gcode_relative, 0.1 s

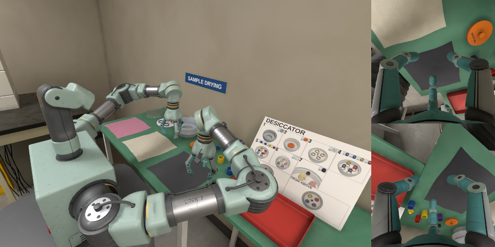R 435 -156 115, 0 0 -100, 0 100 0, 66, tips 0 -41 146, 36 20 147, -36 20 147. L 506 135 139, 0 0 -100, 99 15 0, 66, tips 0 41 147, 35 -20 147, -35 -20 147. Base. Camera -6 -549 616, 59 68 -44, 76 -65 3

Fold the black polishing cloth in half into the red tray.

T1 G91 G1 X1.1 Y1.9 Z-4.1 A0.0 B0.0 C0.0 S65.9
T2 G91 G1 X-2.7 Y-0.5 Z-4.5 A0.0 B-0.1 C4.1 S66.1
